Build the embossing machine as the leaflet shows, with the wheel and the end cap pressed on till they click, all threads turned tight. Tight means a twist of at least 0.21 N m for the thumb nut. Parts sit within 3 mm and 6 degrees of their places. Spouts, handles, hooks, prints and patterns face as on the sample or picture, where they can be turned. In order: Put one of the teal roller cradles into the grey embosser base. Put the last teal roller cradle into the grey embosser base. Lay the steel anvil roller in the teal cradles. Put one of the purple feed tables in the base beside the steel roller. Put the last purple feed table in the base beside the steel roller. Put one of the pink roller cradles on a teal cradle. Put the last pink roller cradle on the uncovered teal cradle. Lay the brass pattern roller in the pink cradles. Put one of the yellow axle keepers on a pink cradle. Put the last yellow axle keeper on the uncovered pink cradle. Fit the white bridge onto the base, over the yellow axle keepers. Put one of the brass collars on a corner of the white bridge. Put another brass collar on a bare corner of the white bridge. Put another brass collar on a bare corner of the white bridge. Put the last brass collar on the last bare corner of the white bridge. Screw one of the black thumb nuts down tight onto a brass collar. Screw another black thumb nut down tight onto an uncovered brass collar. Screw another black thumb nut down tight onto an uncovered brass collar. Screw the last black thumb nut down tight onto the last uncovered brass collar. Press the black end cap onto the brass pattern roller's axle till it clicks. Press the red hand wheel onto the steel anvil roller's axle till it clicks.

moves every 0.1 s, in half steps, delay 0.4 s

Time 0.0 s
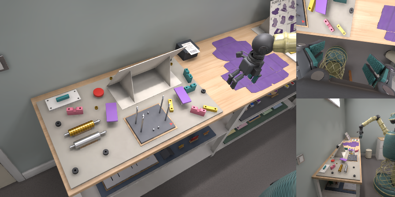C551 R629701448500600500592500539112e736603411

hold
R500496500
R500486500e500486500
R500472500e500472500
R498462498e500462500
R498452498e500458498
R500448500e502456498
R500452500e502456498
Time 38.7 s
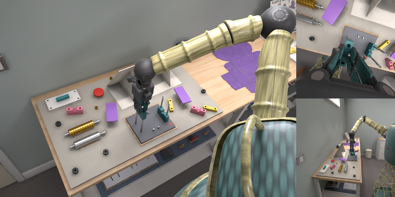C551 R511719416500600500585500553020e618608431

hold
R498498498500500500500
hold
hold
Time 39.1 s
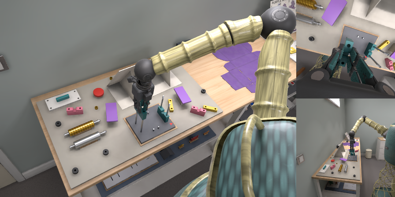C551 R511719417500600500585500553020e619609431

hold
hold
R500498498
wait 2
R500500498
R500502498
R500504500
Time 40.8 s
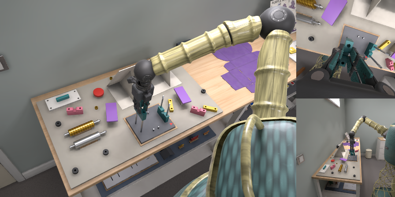C551 R511720416500600500585500553020e618609431

R500568500e475528516
R500570498e475532518
R500570498e471530516
R500564498e473526514
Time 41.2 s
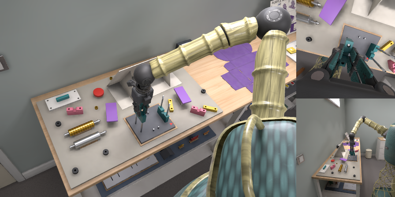C551 R511727416500600500585500553020e616610432

R500550498
R500536500
R500522500
R500514498
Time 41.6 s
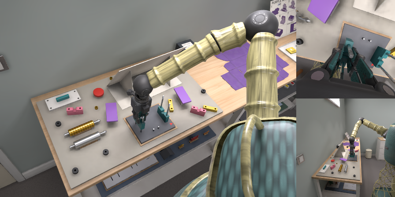C551 R511743416500600500585500553020e609616436

hold
hold
hold
R500500500500500500512
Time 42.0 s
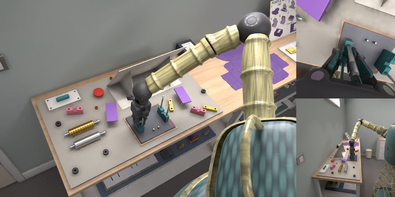C551 R511750416500600500585500553020e605620438

hold
hold
hold
R498494498
R498484498
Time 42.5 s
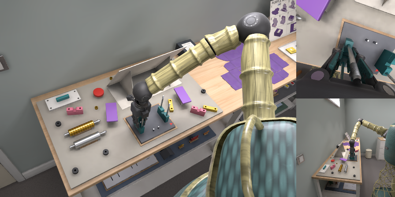C551 R511751416500600500585500553020e605620438

R500466498e522490496
R500446500
R500426500
R498412498e537464481
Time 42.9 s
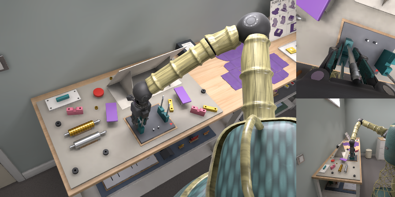C551 R511751416500600500585500553032e605620438

R492410495500496500520e531470481
R483422493500488500500e515472485
R473440490500480498500e493476489
R463454485498474498500e475482494
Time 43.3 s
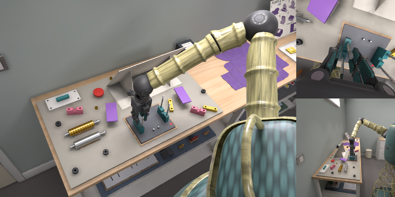C551 R511739417500600500585500553032e610615435

R454464482500468500500e466488497
R450472482500466500500e460492499
R450482482500464500500e452496500
R450494482500464500500e452502504
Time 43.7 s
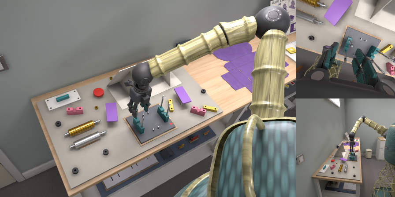C551 R508722415499600500580500560052e614609432

R450508480500464500500
R450520480500464500500
R450528482500464502500
R452534482500464502500e445524509
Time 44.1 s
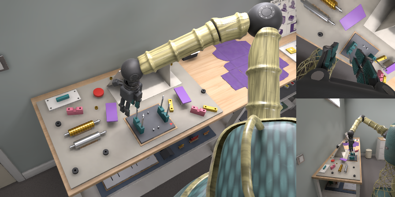C551 R498716411500600500562500578052e605607432

R452536482500464500500e443528509
R450536482500464500500e440528507
R450536480500464502500e442528505
R450536480500464502500e444528503
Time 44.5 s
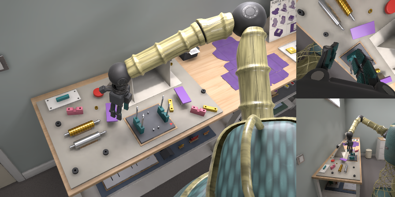C551 R487720407500600500538500593052e592609433

R452536480500464502500e444528501
R452536482500464500500e442530499
R452536482500464500500e444530499
R450536482500464502500e446532496
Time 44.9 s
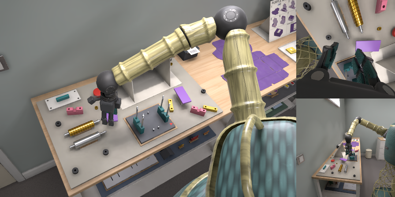C551 R476728404500600500511500599052e579615434

R452536482500466502500e448532496
R454536482500466500500e447532494
R456530484500468502500e455528494
R463528485500474502500e463526495
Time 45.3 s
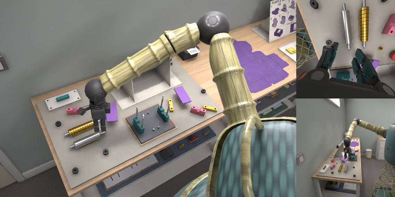C551 R465736400500600500483500599052e566622434

R473524488500480500500e470524496
R479526492500484500500
R488526495500490502500
R496522498
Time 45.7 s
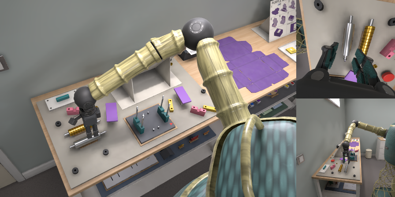C551 R455744396500600499458501591052e554629433

R500512500
R500504500
hold
hold
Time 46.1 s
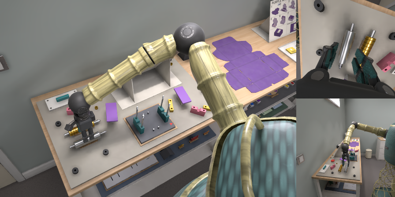C551 R450749394500600499447501585052e548633432

hold
hold
R500508498
R500518498
R500528500e490520501
